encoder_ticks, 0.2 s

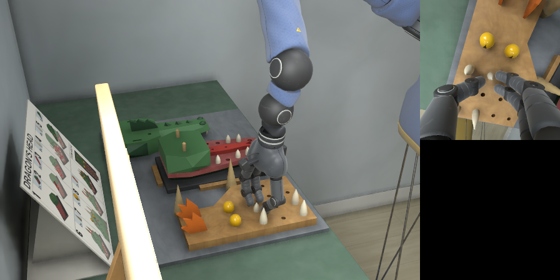R joints 122 2 -124 114 -55 13 -98, 632 90 57, 10 -8 -99, 42 -90 11, 19, tips 0 -21 176, 15 20 178, -15 20 178. Torso joints 634. Base. Camera 870 1090 809, -10 -87 -49, -99 13 -3
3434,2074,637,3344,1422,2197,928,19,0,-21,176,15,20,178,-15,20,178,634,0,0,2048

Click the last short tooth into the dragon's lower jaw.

3433,2072,636,3342,1422,2196,927,11,0,-17,176,15,15,178,-15,15,178,634,0,0,2048
